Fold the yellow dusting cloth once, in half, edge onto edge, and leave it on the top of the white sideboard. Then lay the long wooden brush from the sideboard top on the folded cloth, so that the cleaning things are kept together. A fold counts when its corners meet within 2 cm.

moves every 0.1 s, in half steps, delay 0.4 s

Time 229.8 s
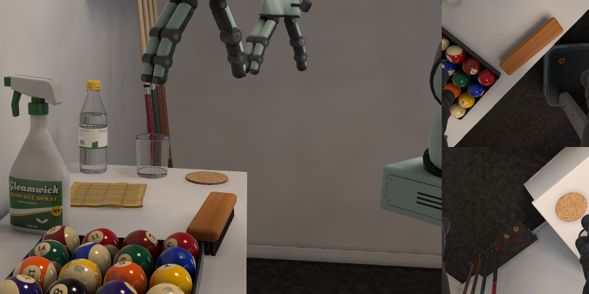C513 R533534632500600500426500432152t500408677i515590678m485590678e617450609 L489526510500600500574500567152t500592677i515409678m485409678e564427473

hold
L494506511500496500500t500496500i500504500m500504500
L484516526500490500500t500493500i500508500m500508500
L472526541500486500500t500490500i500510500m500510500
L467532550500484500500t500490500i500510500m500510500
L466534552500482500500t500491500i500510500m500510500
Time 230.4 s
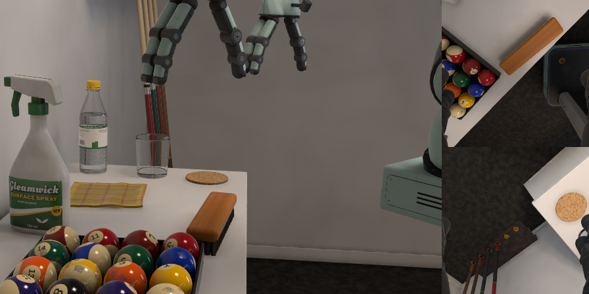C513 R533534632500600500426500432152t500408677i515590678m485590678e617450609 L488527510500600500573500568152t500591677i515411678m485411678e563427474

L467534550500482500500t500493500i500510500m500510500
L467532550501482503500t500494500i500510500m500510500
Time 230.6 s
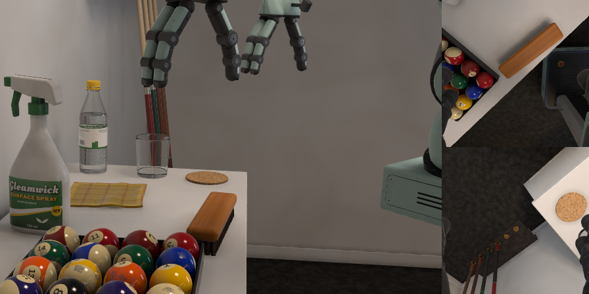C513 R533534632500600500426500432152t500408677i515590678m485590678e617450609 L485530516500600500569500573141t500583677i515419678m485419678e559428476

L466532552501482503500t500494500i500511500m500511500
L466532552500482500500t500493500i500511500m500511500
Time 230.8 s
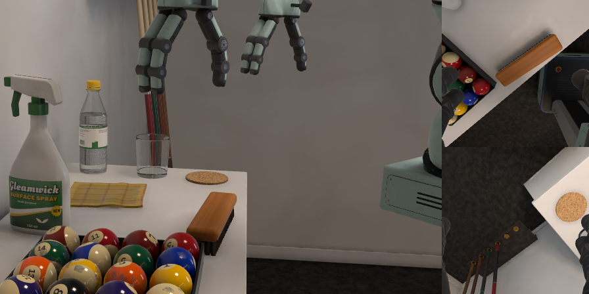C513 R533534632500600500426500432152t500408677i515590678m485590678e617450609 L481534521501600500563500577128t500577677i515426678m485426678e553430480

L467534550500482500500t500493500i500511500m500511500
L467534550501482503500t500492500i500511500m500511500
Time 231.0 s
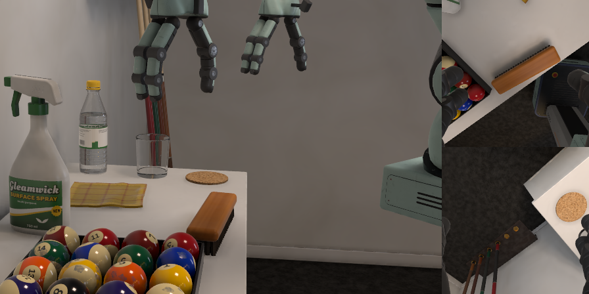C513 R533534632500600500426500432152t500408677i515590678m485590678e617450609 L478536525500600500560500580121t500574677i515430678m485430678e548432483

L467532550501482503500t500492500i500511500m500511500
L467532550502482501500t500491500i500511500m500511500
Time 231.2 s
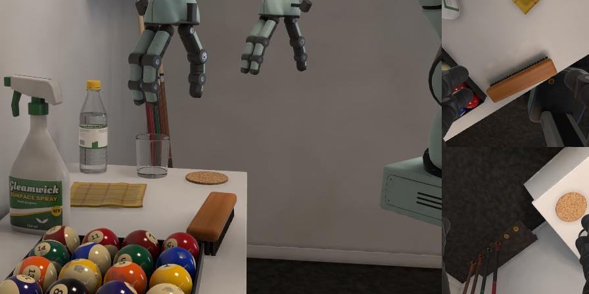C513 R533534632500600500426500432152t500408677i515590678m485590678e617450609 L474541532501600499553500585107t500569677i515439678m485439678e543434487

L466534552500484500500t500491500i500511500m500511500
L466532552499484502500t500491500i500512500m500512500
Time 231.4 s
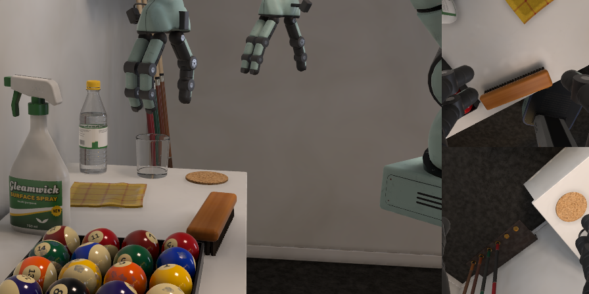C513 R533534632500600500426500432152t500408677i515590678m485590678e617450609 L471544536501600500548500588099t500565677i515444678m485444678e538437491

L468532552501482503500t500491500i500512500m500512500
L467532550501480503500t500491500i500512500m500512500
